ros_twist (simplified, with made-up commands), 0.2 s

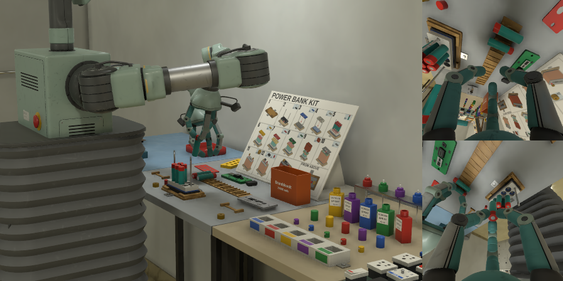R 430 -15 177, -9 25 -96, -97 -25 2, 14, tips 0 -14 147, 13 8 147, -13 7 146. L 514 70 98, 0 -32 -95, 59 77 -26, 31, tips 0 24 147, 20 -12 147, -20 -12 147. Base. Camera -588 -1786 577, 50 84 -20, 86 -51 -1

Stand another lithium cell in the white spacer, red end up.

right_twist: {linear: {x: -0.080, y: 0.015, z: -0.100}, angular: {x: -0.59, y: -0.03, z: 1.05}}
right_gripper: {position: 0.000}
right_thumb: {thumb_x: 0.000, thumb_y: -0.008, thumb_z: 0.003}
right_index: {index_x: 0.009, index_y: 0.006, index_z: 0.009}
right_middle: {middle_x: -0.005, middle_y: 0.000, middle_z: 0.006}
left_twist: {linear: {x: 0.025, y: 0.024, z: -0.089}, angular: {x: 0.66, y: 0.24, z: 1.32}}
left_gripper: {position: 0.031}
left_thumb: {thumb_x: 0.000, thumb_y: 0.000, thumb_z: 0.000}
left_index: {index_x: 0.000, index_y: 0.000, index_z: 0.000}
left_middle: {middle_x: 0.000, middle_y: 0.000, middle_z: 0.000}
cmd_vel: {linear: {x: 0.000, y: 0.000}, angular: {z: 0.00}}
